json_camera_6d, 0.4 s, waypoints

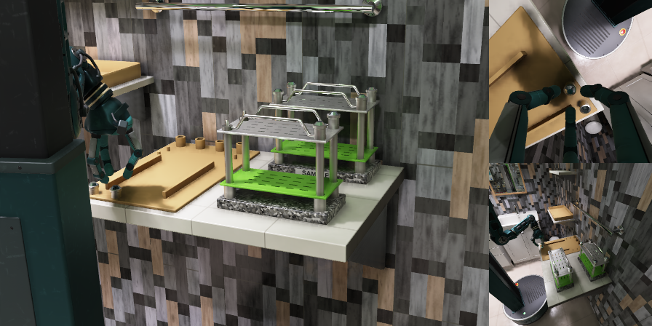R -279 21 1414, 4 95 31, -100 3 2, 38, tips 0 -27 153, 23 14 152, -24 14 152. Base. Camera 525, -3 -95 -32
{"arm": {"position": [-0.279, 0.021, 1.414], "rotation": [-0.012, 0.314, -0.949, -0.999, 0.031, 0.023], "gripper": 0.038, "thumb": [0.000, -0.027, 0.153], "index": [0.023, 0.014, 0.152], "middle": [-0.024, 0.014, 0.152]}, "base": [0.000, 0.000, 0.000]}

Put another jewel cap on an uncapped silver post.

{"arm": {"position": [-0.278, 0.058, 1.429], "rotation": [-0.012, 0.315, -0.949, -0.999, 0.027, 0.021], "gripper": 0.038, "thumb": [0.000, -0.027, 0.153], "index": [0.023, 0.014, 0.152], "middle": [-0.024, 0.013, 0.152]}, "base": [0.000, 0.000, 0.000]}
